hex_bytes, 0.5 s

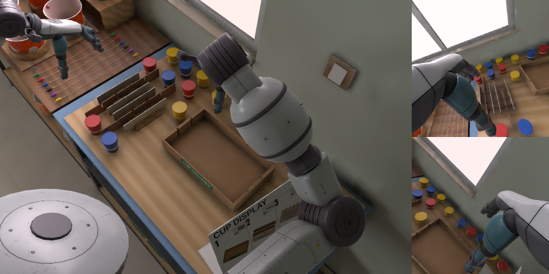R 85 750 641, 0 100 0, 48 0 88, 119, tips 21 -14 152, 30 130 154, 6 130 155. L -363 811 802, 17 98 -9, -59 3 -81, 119, tips 21 14 152, 30 -130 154, 6 -130 154. Camera 1169, 2 84 54, 100 -2 0

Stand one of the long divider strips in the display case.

8028008008008007FF0008008008008008008008008008009585FB8127B475E921000800800800800800800800800800
